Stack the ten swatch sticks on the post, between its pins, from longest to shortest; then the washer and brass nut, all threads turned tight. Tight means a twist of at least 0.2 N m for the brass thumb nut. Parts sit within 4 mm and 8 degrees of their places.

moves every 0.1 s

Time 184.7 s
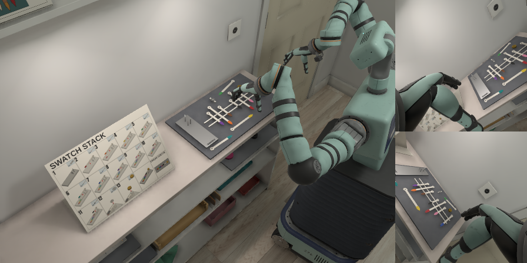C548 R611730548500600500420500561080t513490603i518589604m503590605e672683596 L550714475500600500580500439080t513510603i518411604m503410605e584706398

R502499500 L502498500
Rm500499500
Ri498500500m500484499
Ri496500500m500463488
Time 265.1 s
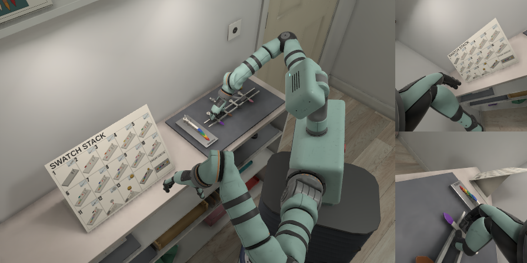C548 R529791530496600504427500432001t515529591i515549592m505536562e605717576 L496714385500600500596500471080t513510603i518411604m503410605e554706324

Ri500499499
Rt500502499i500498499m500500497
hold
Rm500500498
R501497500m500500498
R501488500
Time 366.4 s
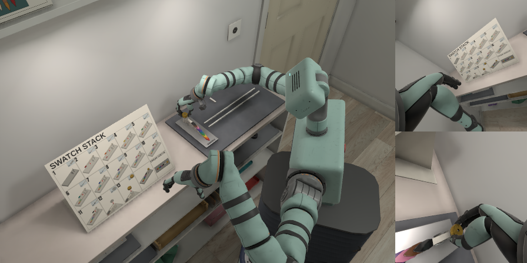C548 R493778526501600499406501534017t513524604i520555606m506553606e575750562 L496714385500600500596500471080t513510603i518411604m503410605e554706324

R501499500501548500500
R501498500501543500500t501507499i499496499m500496499
R501498500501534501500t500501500i499501500m500500501
R501498501501522501500t501500500i499502500m500501500
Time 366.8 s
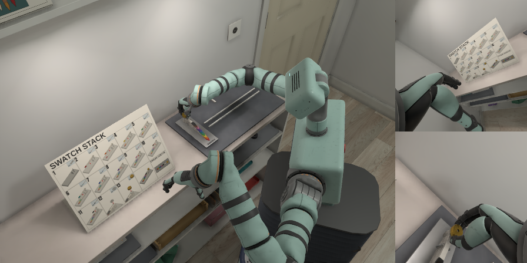C548 R493778526500600500440500580019t511522605i520555606m506554606e565746555 L496714384500600500596500471080t513510603i518411604m503410605e554706324

R501498501500510500500t501499500i500503501m500502500
Rt501499499i500503500m500503499
Rt501498500i500503500m500503500
R501499500501494500500t501494500i500506500m500507500
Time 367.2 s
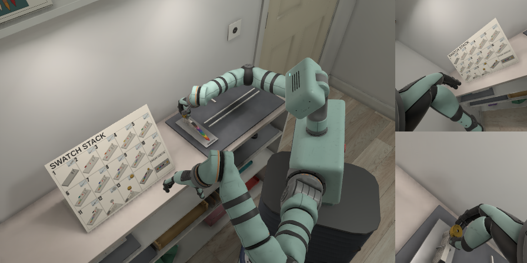C548 R492778526500600500443500582025t512520604i520558606m506557606e563744554 L496714385500600500596500471080t513510603i518411604m503410605e554706324

R501498500500483500500t502494500i500504500
R502498500500472500500t501496500
R502499501500461500500t501500500
R502499501499454500500t500501500
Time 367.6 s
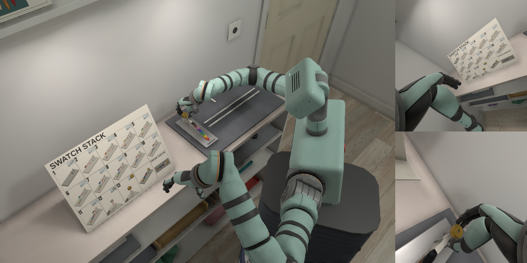C548 R493778525501600500411501546033t513516605i520562606m506562606e570749559 L496714385500600500596500471080t513510603i518411604m503410605e554706324

R502498501499453500500
R501498501499453501500e518511510
R500499501499452501500
R501499501499452500500
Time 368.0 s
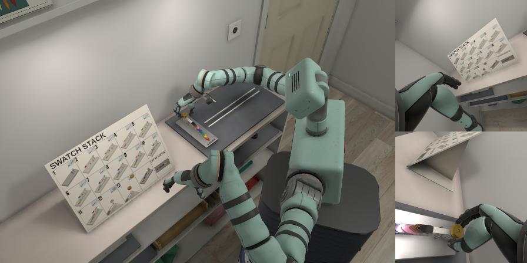C548 R493778526501600501403501475033t513516604i520562606m506562606e578752563 L496714385500600500596500471080t513510603i518411604m503410605e554707324

R501498501499453500500
R501498500499458500500t500506500i500493499m500494499
R501498499499466500500t500510500
R501498500500478501500t500505500i500494500m500494500
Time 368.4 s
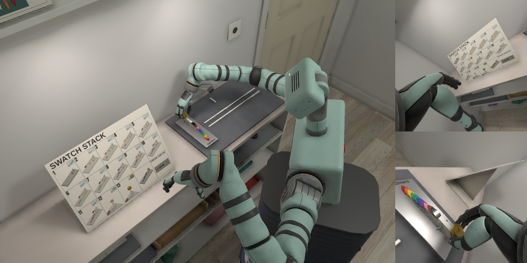C548 R493778526500600500432500426022t513522605i520557605m506557605e575753561 L496714385500600500596500471080t513510603i518411604m503410605e554707324

R501498500500490501500t500504500i499500500m500495500
Rt499500500i500499500m499500500
Rt500506499i500497499m499498499
Rt500510497i500494498m500497498
R501499501500506500500t500506498i500496499m500497499
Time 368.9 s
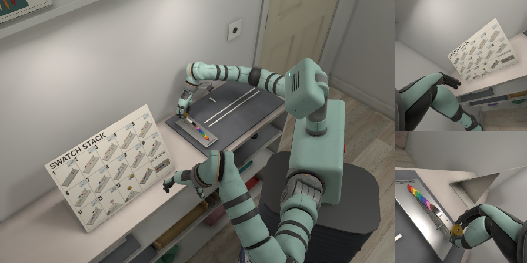C548 R493778526500600500436500423020t513524604i520557605m505556605e574753561 L496714385500600500596500471080t513510603i518411604m503410605e554707324

R501499500500517500500t500506498i499496499m500497499e505504503
R502499500500529500500t500507498i499495499m500496499
R502499501500539500500t501508498
R501499501500545500500t502510498i499495499e505495504
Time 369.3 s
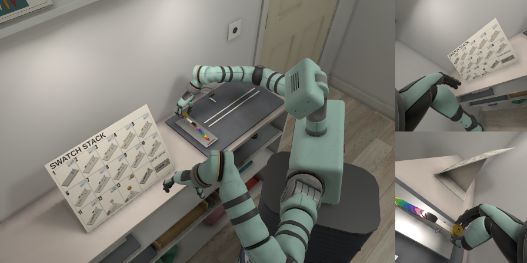C548 R493778526500600500410500455018t512525604i520556605m505555605e578753564 L496714385500600500596500471080t513510603i518411604m503410605e554707324

R501499500500547500500t503511497i499494498m500495498
R501499500500548500500
R501499500500548500500t502512497i499492498m500494498
R501498500500548501500
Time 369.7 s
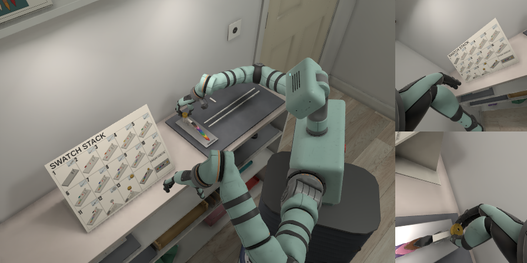C548 R493778526501600500403501526018t513525604i520556605m506554605e575749562 L496714385500600500596500471080t513510603i518411604m503410605e554706324

R500498500500547500500
R500498500501542500500t501507498i499497499m500498499
R501498500501534500500t501501500i500501500m500501500
R501498501500523500500t501500500i500502500m500502500
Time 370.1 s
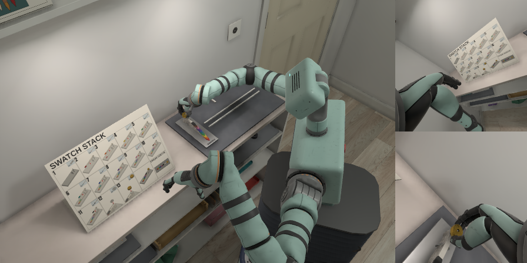C548 R493778526500600500437500577019t511523604i520555605m506554605e565745555 L496714384500600500596500471080t513510603i518411604m503410605e554706324

Rt501500500i500503500m500502500
Rt502499499i500504500m500503500
Rt502499499i500504500m500504500
R501499500500494500500t502498499m500504500
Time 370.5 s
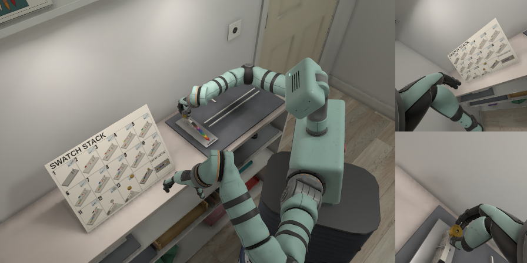C548 R493778526500600500444500583025t511521604i520559605m506557605e564744554 L496714385500600500596500471080t513510603i518411604m503410605e554706324

R501499500500484500500t502498500i500501500
R502499500500472499500
R502499500500461499500m500501500
R502499501499455500500t500499500i500501500m500501500
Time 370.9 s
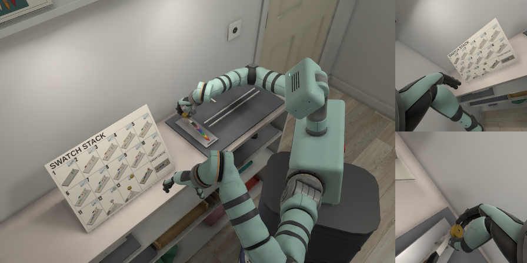C548 R493778526501600501416501554029t513519604i520560605m506560605e570748559 L496714384500600500596500471080t513510603i518411604m503410605e554707324

R502499501499452500500e524513515
R501498501499452501500t500499500m500501500
R501498501499452501500
R501498500499452500500
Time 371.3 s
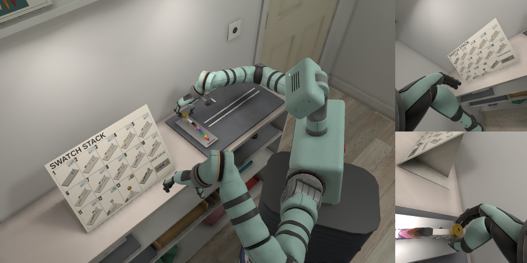C548 R493778526501600501401501485030t513518604i520561605m506561605e578751564 L496714385500600500596500471080t513510603i518411604m503410605e554707324

R501499500499452500500e495507494
R501499500499458500500t500504500i500496500m500496500
R501498500499467500500
R501498500499478500500
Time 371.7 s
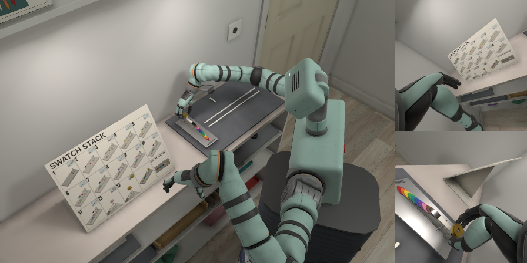C548 R493778526500600501429501429026t513520604i521558605m506559605e576753561 L496714385500600500596500471080t513510603i518411604m503410605e554707324

R501499499499490500500t500503500m500496500
R501498500500498500500t499503500i499501500m500501500
hold
R502498500500507500500t500503500
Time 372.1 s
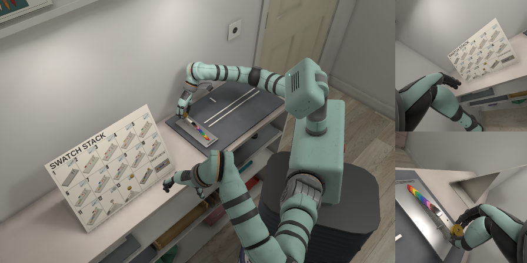C548 R493778526500600500436500423023t513523604i520559605m506558605e574753561 L496714385500600500596500471080t513510603i518411604m503410605e554707324

R501499500500517500500t500503500
R501499501500528500500t500501500i500499500m499499500
R502499500500539500500t501506498i500497499m499496499
R502499499500545500500t502511497i500494499m499494499e505497505
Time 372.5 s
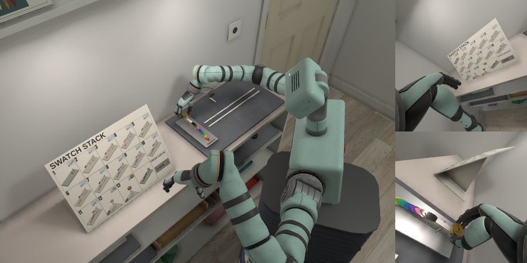C548 R493778526501600500410501456021t512524604i520558605m505558605e579752564 L496714385500600500596500471080t513510603i518411604m503410605e554707324

R501498499500547501500t502511497
R500498499501547501500t502511497i499494499m500495499
R500498499501547500500t503512497
R500498499500548500500
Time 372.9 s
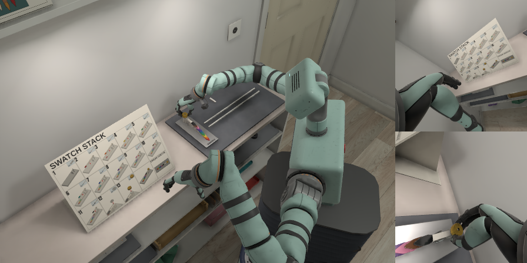C548 R493778526501600500403501525018t511525604i520557605m505555605e575749563 L497714385500600500596500471080t513510603i518411604m503410605e554707324

R500498500500548500500
R500498500501543500500t502506498i500498499m500498499
R500498500502534500500t500501500i500501500m500501500
R500498501501522500500t500499500
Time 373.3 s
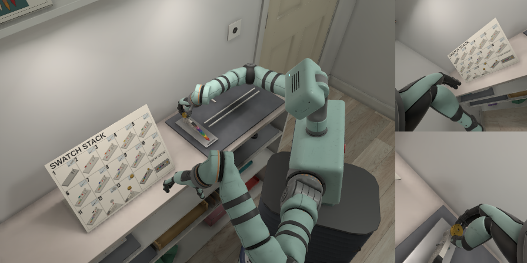C548 R493778525500600500437500578020t510523604i520557605m505555605e565744556 L496714384500600500596500471080t513510603i518411604m503410605e554707324

Rt501499500i500502500m500502500
Rt502499499i500503500m500503500
Rt502499499i500504500m500504500
R501498500500494500500t502498500i500502500
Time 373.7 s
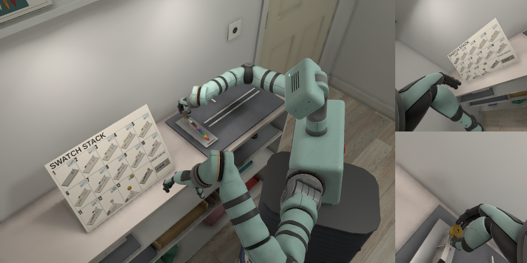C548 R493778526500600500443500582026t510520604i520559605m505558605e563743554 L496714385500600500596500471080t513510603i518411604m503410605e554707324

R501498500500483500500
R502499500500470500500
R502499501500459500500t500499500m500501500
R502499501500452500500t501499500
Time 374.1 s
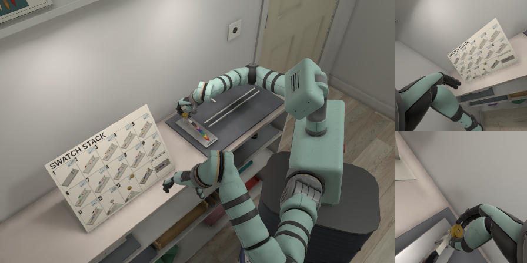C548 R493778525501600500414500552028t512519604i520560605m505560605e571747560 L496714384500600500596500471080t513510603i518411604m503410605e554707324

R501499501499449500500t501498500i500501500m500501500e524513514
R501498501499449500500i500501501
R501498501499449500500m500501501
R501498501499455501500t500504501i500496501m500496501
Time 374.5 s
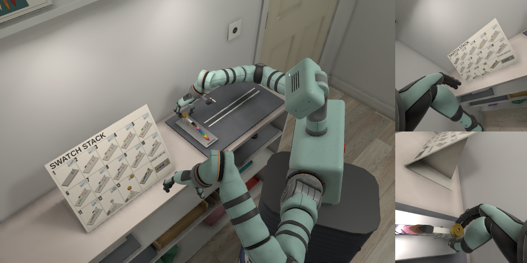C548 R493778526501600501403501477031t512517604i520562605m505561605e578751564 L496714385500600500596500471080t513510603i518411604m503410605e554707324

R501499500499464501500i500495500
R501499500499476500500i500494500m500495500
Rt500506500i500493500m500494500
R501498500500498500500t500502499i500498499m500499499
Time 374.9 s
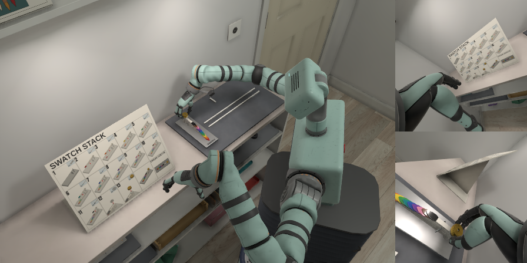C548 R493778526500600500418500443022t512522605i520557606m505556606e578752563 L496714385500600500596500471080t513510603i518411604m503410605e554707324

Rt501506498i500497498m500497498
Rt501510497i499495498m500496498
Rt501513496i499493498m500494498
R501498500500507500500
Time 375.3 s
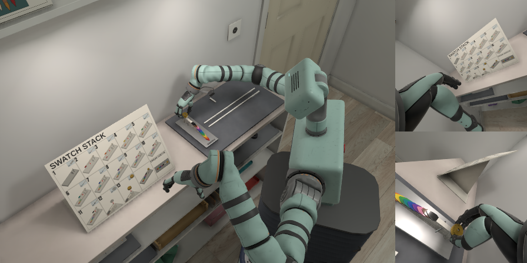C548 R493778526500600500418500443019t513524604i520556605m505556605e578752563 L496714385500600500596500471080t513510603i518411604m503410605e554707324

R501498500500519500500m500494498
R502498500500532500500e503499502
R502498500500543500500m500494498
R501498500500549500500t502511497
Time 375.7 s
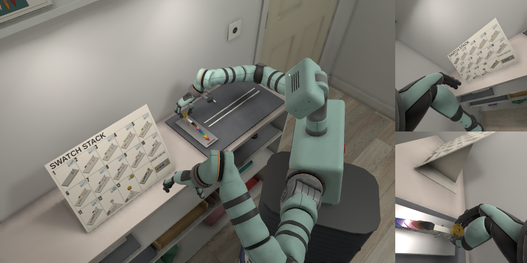C548 R493778526501600500401501485018t512525604i521556605m505556605e579751564 L496714385500600500596500471080t513510603i518411604m503410605e554707324

R501498500500550501500
R501498501500550501500
R501498501500551500500
R501498501501545500500t502505499i499497499m500498499
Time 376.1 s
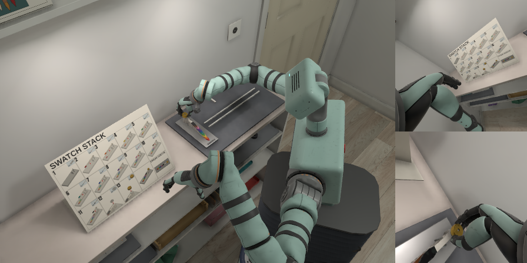C548 R493778526501600499419501558018t511524604i521555605m505555605e570746559 L496714384500600500596500471080t513510603i518411604m503410605e554706324

R501498501501535500500t501500500i499500500m500501500
R501498500500522500500t501499500i500501500m500503501
R500498500500509500500t501499500i500503500m500504501
Rt501499500i501503500m500504500
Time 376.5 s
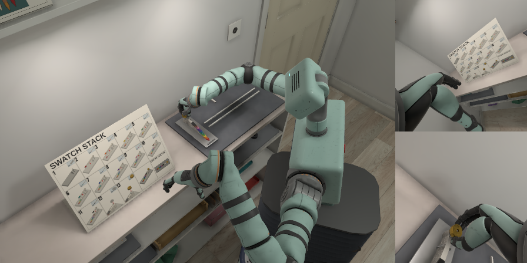C548 R493778526500600500444500583022t510522604i520556605m505556605e563743554 L496714385500600500596500471080t513510603i518411604m503410605e554707324

Rt502497500i500504500m500504500
R501499500500492500500t502497500m500504500
R502499500499479500500t502497500i500502500
R502499500499464500500
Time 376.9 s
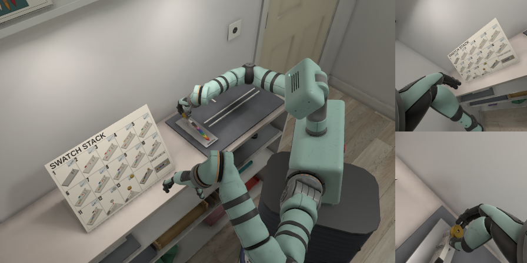C548 R493778526500600500432500573029t512519604i520560605m505561605e566745556 L496714384500600500596500471080t513510603i518411604m503410605e554707324

R502499501499451500500i500501500
R502499501499444500500
R502498501499443500500t501499500
R501498501499443501500
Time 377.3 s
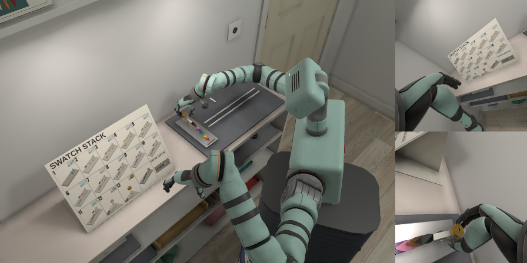C548 R493778526502600501400502502030t512518604i521561605m505561605e577749564 L496714385500600500596500471080t513510603i518411604m503410605e554707324

R500498501499442501500m500499500e503510499
R500498501499449501500t500504500i500496500m500495500
R500498499498460501500
R501498499499475500500m500495500
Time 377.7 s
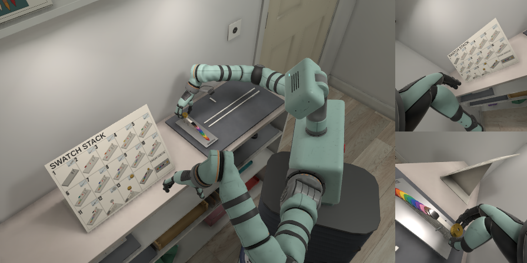C548 R493778526500600500426500433025t513520604i521558605m505558605e576752562 L496714385500600500596500471080t513510603i518411604m503410605e554707324

R502498500500489500500t500503500i499496500m500495500
Rt500503500i499496500
Rt500503500i500501500m500500499
Rt500503500i500501500m500500499
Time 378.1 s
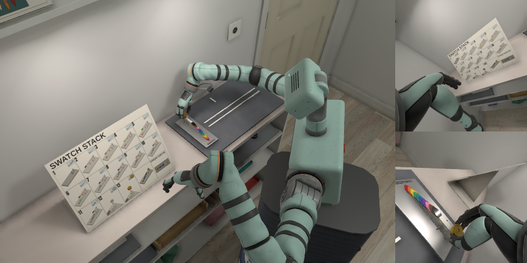C548 R493778526500600500433500426021t513523604i520557605m505556606e575752562 L496714385500600500596500471080t513510603i518411604m503410605e554707324

Rt500499500i500498500m500498499
R501499500t501507498i499493499m500493498
Rt502517494i499489497m500488496
Rt503525490i498486495m499486494
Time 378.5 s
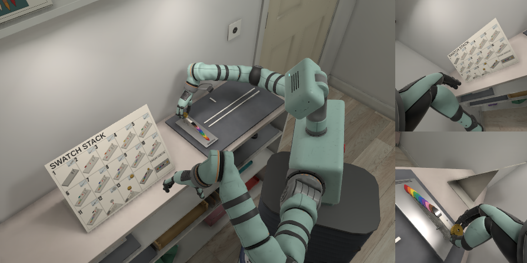C548 R492778526500600500432500426018t513524604i520556605m505554605e575752562 L496714385500600500596500471080t513510603i518411604m503410605e554707324

R502498500500504500500
R502498500500510500500i498487496m499487495
R502498500500516500500t502516495i499491498m500491497
R502498501500521500500
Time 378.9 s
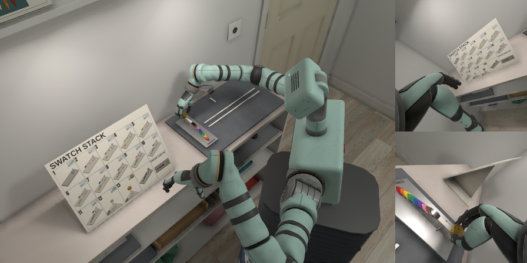C548 R493778526500600500423500437017t511525604i520555605m505554605e577752563 L496714385500600500596500471080t513510603i518411604m503410605e554707324

R501498501500523500500t504516495
R501498501500524500500t505519494i498490497m500489496
R501499501500525501500t505517495i498492498m500490496
R501498501500525501500t505518494i498491497
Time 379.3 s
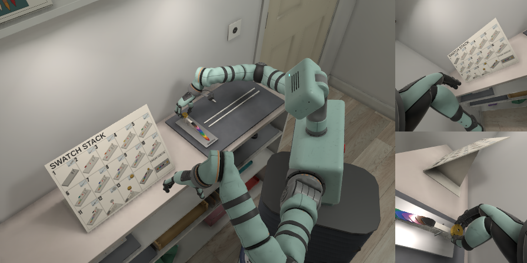C548 R493778526500600500405500468017t510525604i521554605m505554605e579750565 L496714385500600500596500471080t513510603i518411604m503410605e554707324

R501498501500525500500t506517494i498492497e497500498
R501499500500525500500
R501499500500525500500t506520493i498491497m499489495
R501498501500525500500t507522492i498490497m499488495
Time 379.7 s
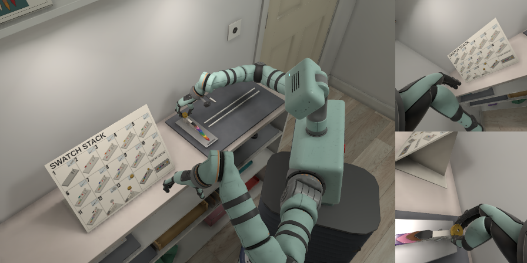C548 R493778526500600500400500506017t510525604i520554605m506554605e577749564 L496714385500600500596500471080t513510603i518411604m503410605e554707324

R501498501500522500500t507525490i498489496m499487494
R501498500500517500500
R501498500500511500500t508525490
hold
